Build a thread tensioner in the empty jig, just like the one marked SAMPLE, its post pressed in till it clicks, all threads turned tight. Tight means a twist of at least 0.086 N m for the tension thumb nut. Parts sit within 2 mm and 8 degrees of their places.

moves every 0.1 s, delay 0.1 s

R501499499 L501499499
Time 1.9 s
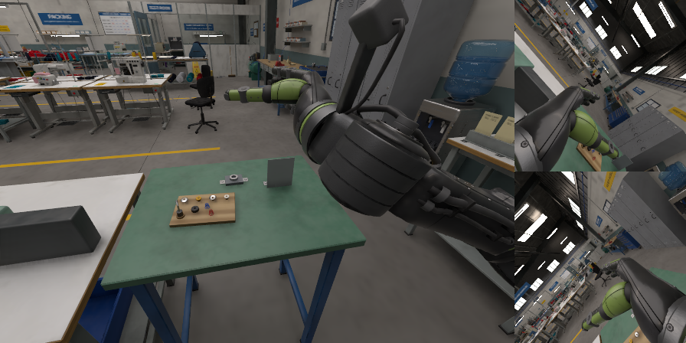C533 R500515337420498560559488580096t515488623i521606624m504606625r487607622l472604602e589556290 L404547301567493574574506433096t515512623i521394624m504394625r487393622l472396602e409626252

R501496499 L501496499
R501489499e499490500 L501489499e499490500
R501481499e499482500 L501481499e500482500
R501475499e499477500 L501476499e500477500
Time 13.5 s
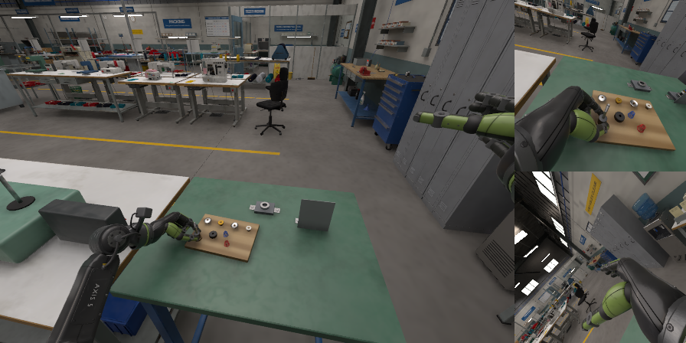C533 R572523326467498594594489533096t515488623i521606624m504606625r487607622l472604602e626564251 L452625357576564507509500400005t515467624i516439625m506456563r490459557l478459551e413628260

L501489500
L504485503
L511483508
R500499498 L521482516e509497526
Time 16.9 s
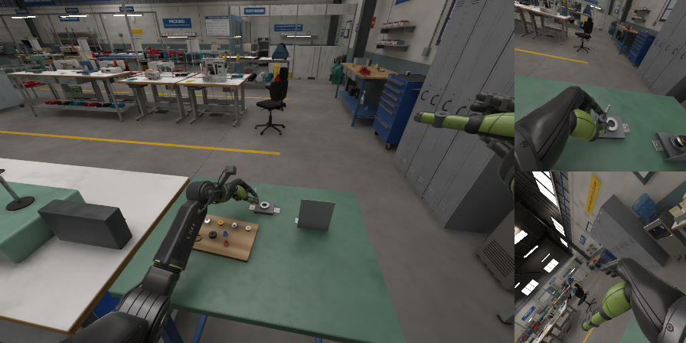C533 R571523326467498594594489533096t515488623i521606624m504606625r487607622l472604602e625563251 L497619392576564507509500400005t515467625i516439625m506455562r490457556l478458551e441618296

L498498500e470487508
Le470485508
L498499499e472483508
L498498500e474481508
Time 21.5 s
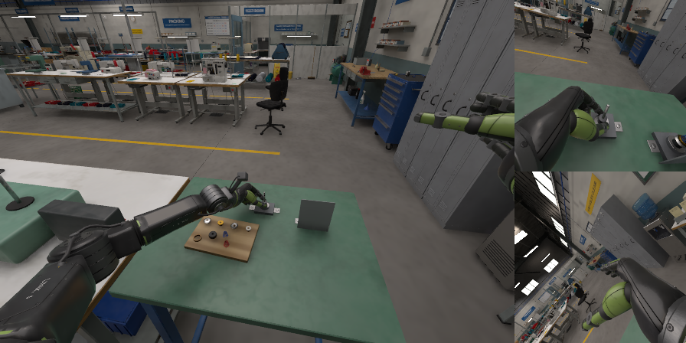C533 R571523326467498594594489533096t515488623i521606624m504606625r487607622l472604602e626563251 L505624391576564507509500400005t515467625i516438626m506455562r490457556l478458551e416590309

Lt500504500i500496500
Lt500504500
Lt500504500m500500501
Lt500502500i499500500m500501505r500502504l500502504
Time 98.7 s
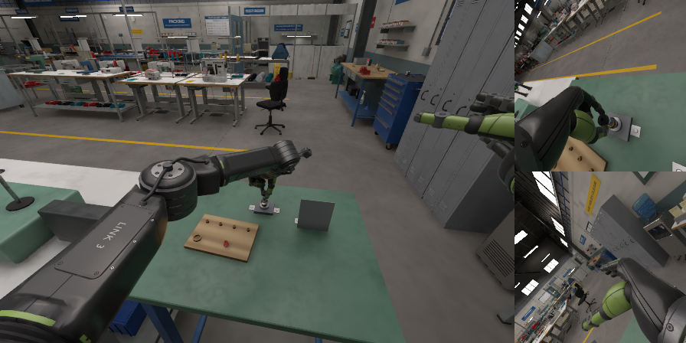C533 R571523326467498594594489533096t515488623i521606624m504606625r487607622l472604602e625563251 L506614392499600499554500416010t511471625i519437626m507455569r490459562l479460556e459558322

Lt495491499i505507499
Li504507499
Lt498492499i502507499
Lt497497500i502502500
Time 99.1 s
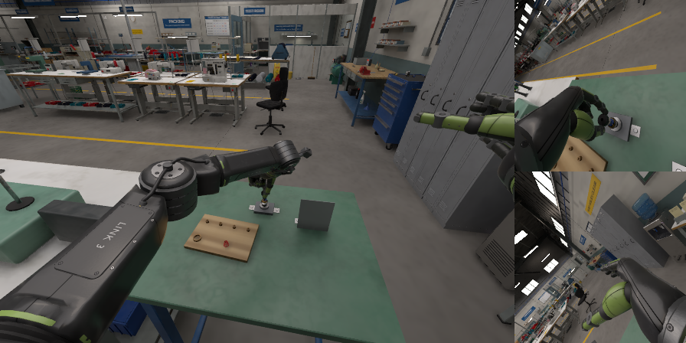C533 R571523326467498594594489533096t515488623i521606624m504606625r487607622l472604602e625563251 L506614392499600499554500416005t504468625i527441626m507455569r490459562l479460556e459558322

Lt496499500i504499500
Lt496501500i503497500
Lt501504500i500495500
Lt507507500i493493500
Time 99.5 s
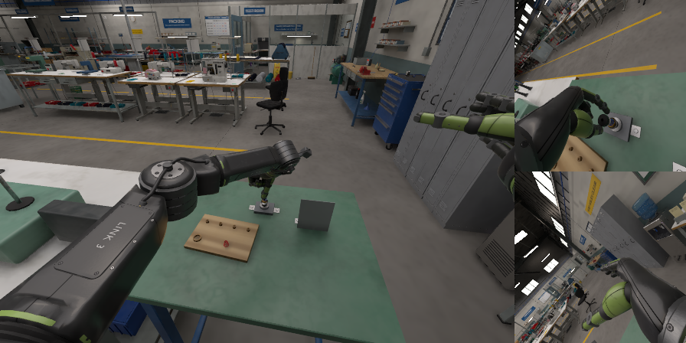C533 R571523326467498594594489533096t515488623i521606624m504606625r487607622l472604602e625563251 L506614392499600499554500416005t499468625i530440626m507455569r490459562l479460556e459558322

Lt513507500i488493500
Lt513505500i487495500
Lt509500499i492500499
Lt504496499i497505499
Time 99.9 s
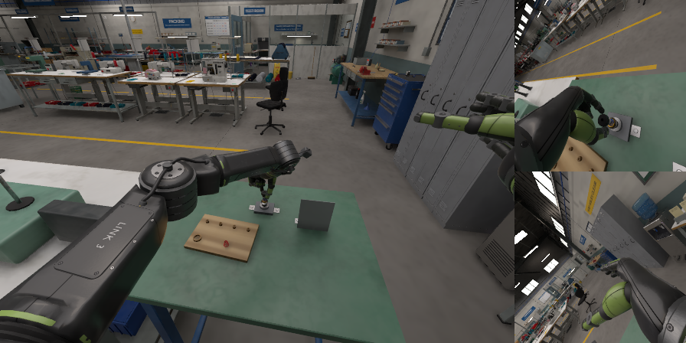C533 R571523326467498594594489533096t515488623i521606624m504606625r487607622l472604602e625563251 L506614392499600499554500416016t513475625i517432626m507455569r490459562l479460556e459558322

Lt501493499i500507499
Li500507500
Lt499495500i501505500
Lt498495499i502505499
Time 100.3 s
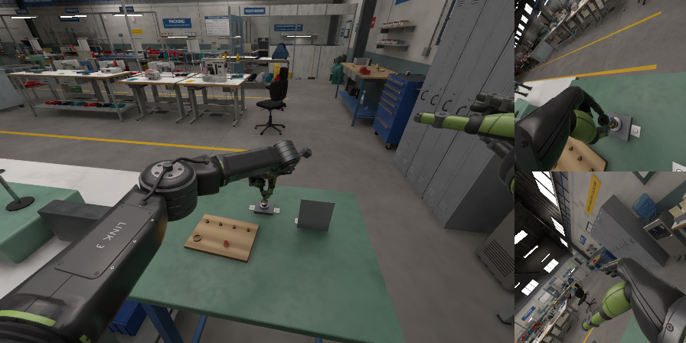C533 R571523326467498594594489533096t515488623i521606624m504606625r487607622l472604602e625563251 L506614392499600499554500416011t515472624i515437626m507455569r490459562l479460556e459558322

Lt496494499i504505499
Lt495493499i505505499
Lt494492499i505506499
Lt495492499i505507499
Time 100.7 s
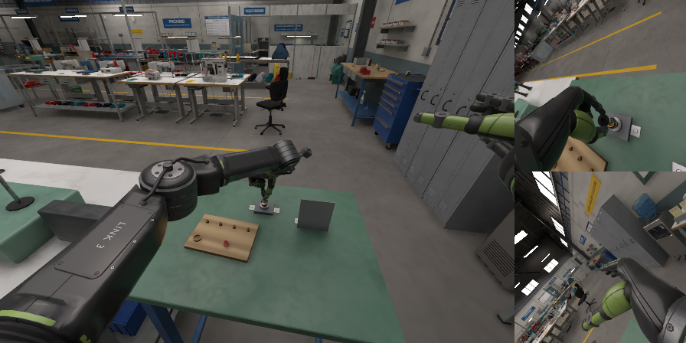C533 R571523326467498594594489533096t515488623i521606624m504606625r487607622l472604602e625563251 L506614392499600500554500416010t510471625i520438626m507455569r490459562l479460556e459558322

Lt496491499i504507499
Li503507499
Lt497496500i502503500
Lt496499500i503500500
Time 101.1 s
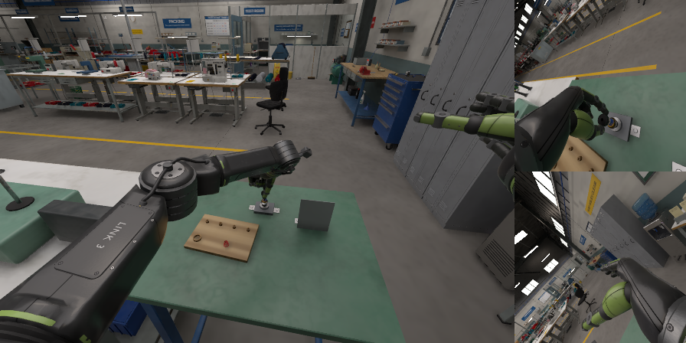C533 R571523326467498594594489533096t515488623i521606624m504606625r487607622l472604602e625563251 L506614392499600500554500416004t503467625i527442626m507455569r490459562l479460556e459558322

Lt496500500i504498500
Lt499502499i502496499
Lt505506500i496493500
Lt511508500i490493500
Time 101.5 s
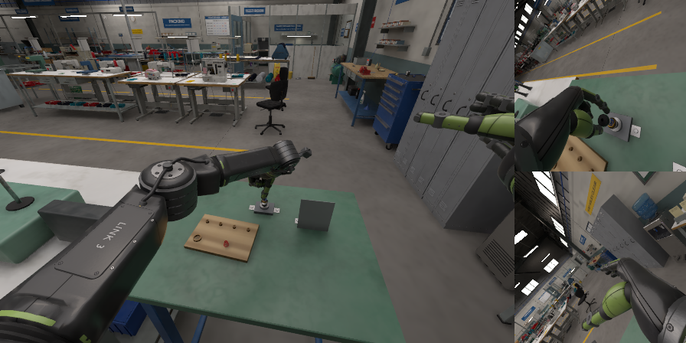C533 R571523326467498594594489533096t515488623i521606624m504606625r487607622l472604602e625563251 L506614392499600499554500416006t500468624i530439626m507455569r490459562l479460556e459558322

Lt514507500i487494500
Lt510502499i490499499
Lt506498499i495503499
Lt502494499i499506499
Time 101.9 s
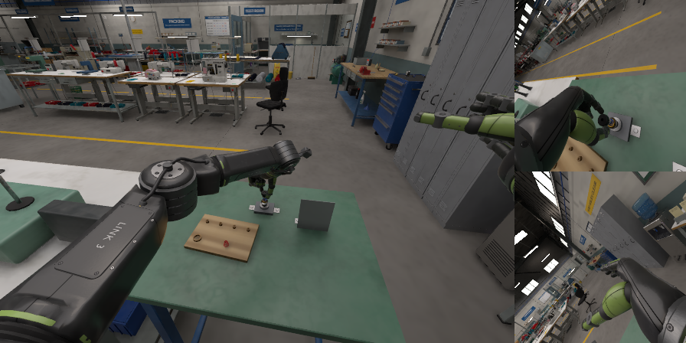C533 R571523326467498594594489533096t515488623i521606624m504606625r487607622l472604602e625563251 L506614392499600499554500416015t514474624i516433625m507455569r490459562l479460556e459558322

Lt501493500i500507500
Lt499494500
Lt498494499i501505499
Lt497494499i503505499
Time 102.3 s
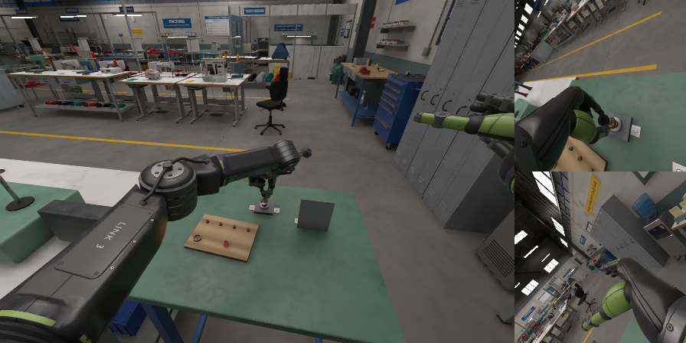C533 R571523326467498594594489533096t515488623i521606624m504606625r487607622l472604602e625563251 L506614392499600500554500416011t515472625i515437626m507455569r490459562l479460556e459558322

Lt496494499i505505499
Lt495493499i506506499
Lt494492499i505507499
Lt495491499i504507499
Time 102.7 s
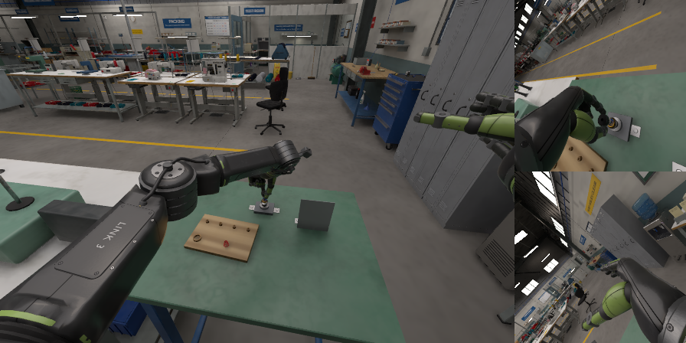C533 R571523326467498594594489533096t515488623i521606624m504606625r487607622l472604602e625563251 L506614392499600499554500416009t509471625i522438626m507455569r490459562l479460556e459558322

Lt497491499i503507499
hold
Lt497497500i503501500
Lt495500500i504498500
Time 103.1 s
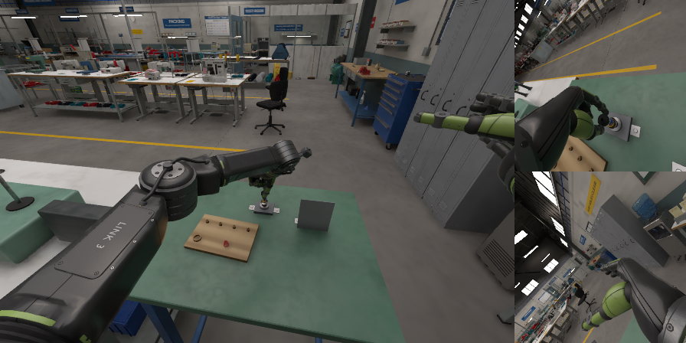C533 R571523326467498594594489533096t515488623i521606624m504606625r487607622l472604602e625563251 L506614392499600500554500416004t503467625i527442626m507455569r490459562l479460556e459558322

Lt496501500
Lt502505500i499495500
Lt509507500i492493500
Lt514507500i487493500
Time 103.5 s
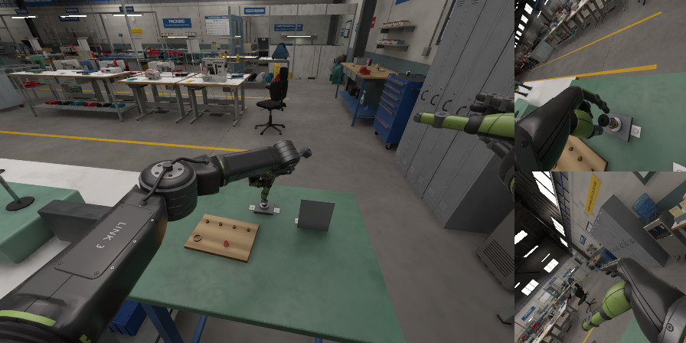C533 R571523326467498594594489533096t515488623i521606624m504606625r487607622l472604602e625563251 L506614392499600499554500416008t501469625i529438626m507455569r490459562l479460556e459558322

Lt512504499i488497499
Lt508500499i493501499
Lt503496499i497505499
Lt501493500i500507500
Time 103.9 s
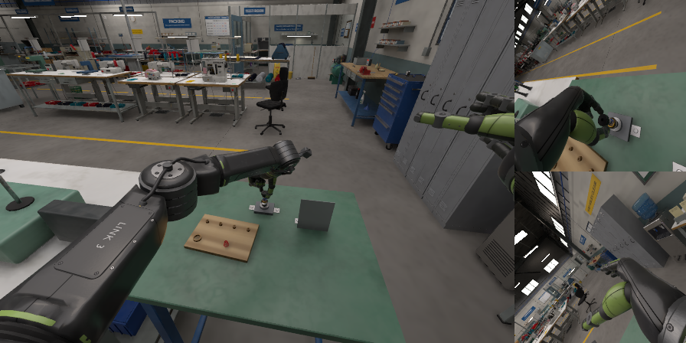C533 R571523326467498594594489533096t515488623i521606624m504606625r487607622l472604602e625563251 L506614392499600499554500416014t515474624i515434625m507455569r490459562l479460556e459558322

Lt500494500
Lt499494499i502505499
Lt498494499i503505499
Lt496494499i504505499
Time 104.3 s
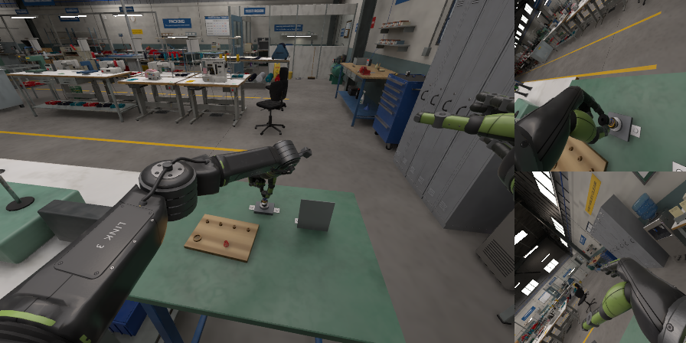C533 R571523326467498594594489533096t515488623i521606624m504606625r487607622l472604602e625563251 L506614392499600500554500416011t514472625i516437626m507455569r490459562l479460556e459558322

Lt495493499i505506499
Lt494492499i505506499
Lt495491499i505507499
Lt497491499i504507499
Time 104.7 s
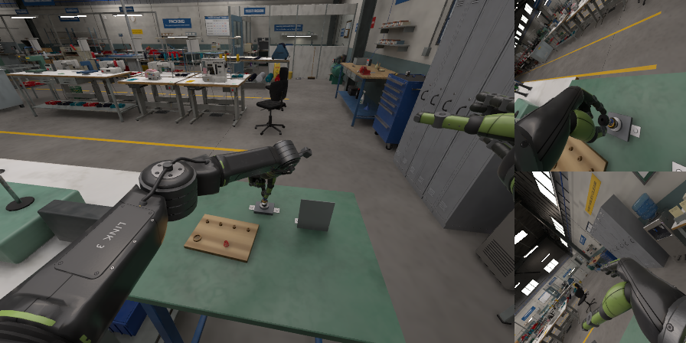C533 R571523326467498594594489533096t515488623i521606624m504606625r487607622l472604602e625563251 L506614392499600500554500416008t507470625i523439626m507455569r490459562l479460556e459558322

Lt498492499i502507498
Lt497497500i502502500
Lt496499500i503499500
Lt496501500i504498500
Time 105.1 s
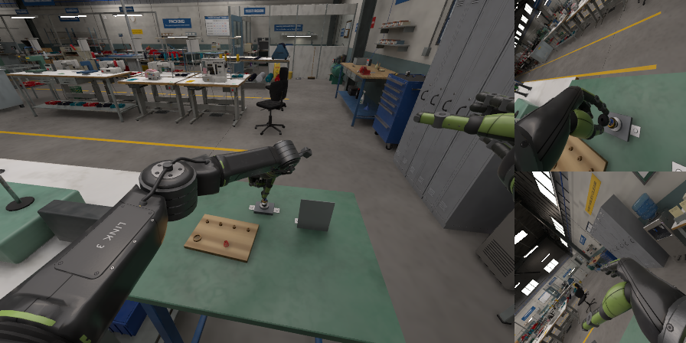C533 R571523326467498594594489533096t515488623i521606624m504606625r487607622l472604602e625563251 L506614392499600500554500416004t501467625i528442626m507455569r490459562l479460556e459558322

Lt500503500i501496500
Lt506506500i495493500
Lt512507500i488493500
Lt514506500i487495500
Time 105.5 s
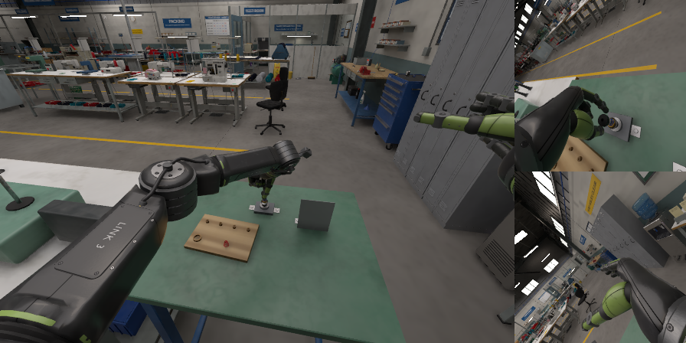C533 R571523326467498594594489533096t515488623i521606624m504606625r487607622l472604602e625563251 L506614392499600499554500416010t503470625i527436626m507455569r490459562l479460556e459558322

L499499499t510502499i491499499
Lt505497499i496504499
Lt501494499i499506499
Lt500493500i500507500
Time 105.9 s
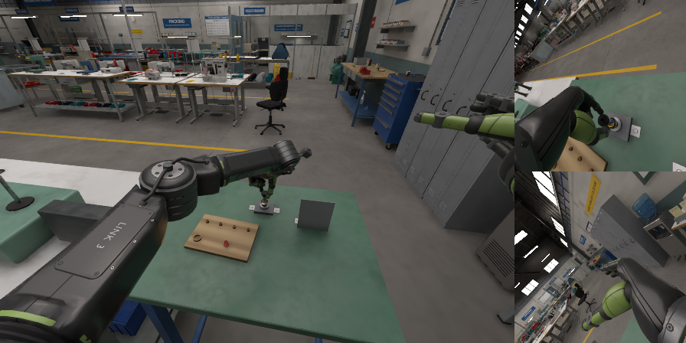C533 R571523326467498594594489533096t515488623i521606624m504606625r487607622l472604602e625563251 L506614392499600499554500416013t515473624i515435625m507455569r490459562l479460556e459558322

Lt499494500i501505500
Lt498495499i502505499
Lt497494499i504505499
Lt496494499i505505499
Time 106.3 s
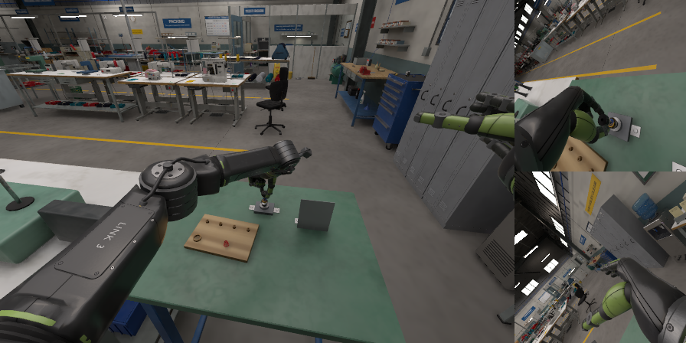C533 R571523326467498594594489533096t515488623i521606624m504606625r487607622l472604602e625563251 L506614392499600500554500416011t514472625i516437626m507455569r490459562l479460556e459558322

Lt495493499i506506499
Lt495491499i505507499
Lt495491499i504507499
Lt497491499i503507499
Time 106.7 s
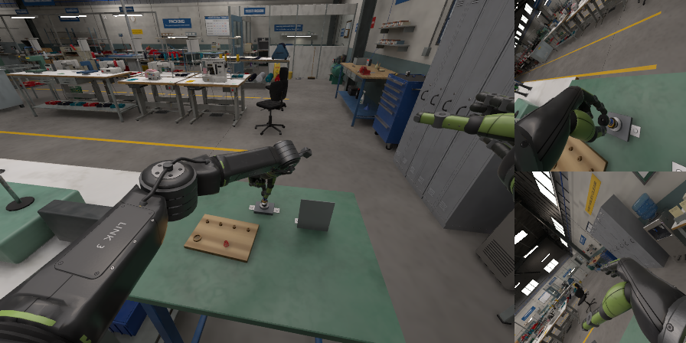C533 R571523326467498594594489533096t515488623i521606624m504606625r487607622l472604602e625563251 L506614392499600499554500416008t506470625i524440626m507455569r490459562l479460556e459558322

Lt499492499
Lt497498500i503500500
Lt496501500i504497500
Lt497502500i502496500
